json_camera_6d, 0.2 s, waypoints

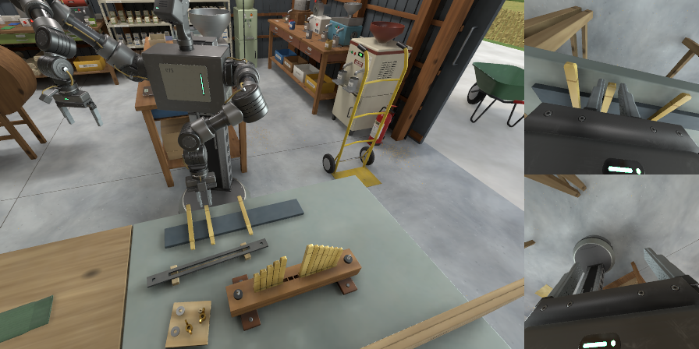R -709 -212 946, -2 74 67, -100 -8 5, 110. L -230 115 956, 6 90 43, 95 -18 24, 26. Base. Camera 769, 3 -74 -67
{"right": {"position": [-0.709, -0.212, 0.946], "rotation": [-0.093, 0.670, -0.737, -0.995, -0.081, 0.052], "gripper": 0.110}, "left": {"position": [-0.230, 0.115, 0.956], "rotation": [-0.293, -0.397, 0.870, 0.954, -0.182, 0.238], "gripper": 0.026}, "base": [0.000, 0.000, 0.000]}

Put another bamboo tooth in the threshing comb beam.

{"right": {"position": [-0.709, -0.212, 0.946], "rotation": [-0.093, 0.670, -0.737, -0.995, -0.081, 0.052], "gripper": 0.110}, "left": {"position": [-0.231, 0.123, 0.963], "rotation": [-0.293, -0.397, 0.870, 0.954, -0.182, 0.238], "gripper": 0.000}, "base": [0.000, 0.000, 0.000]}
